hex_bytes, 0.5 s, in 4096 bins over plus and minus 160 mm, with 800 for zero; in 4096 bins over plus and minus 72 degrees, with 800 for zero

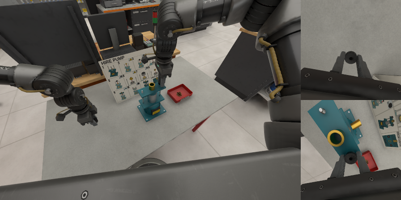R 59 374 409, 0 100 0, -24 0 97, 30. L -305 505 243, -1 100 1, -36 -1 93, 30. Base. Head -6 53. Camera 606, 0 79 61, 100 0 0

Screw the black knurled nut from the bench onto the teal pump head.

808807811803805EACD454A16FF322800800800D4C800800800800800
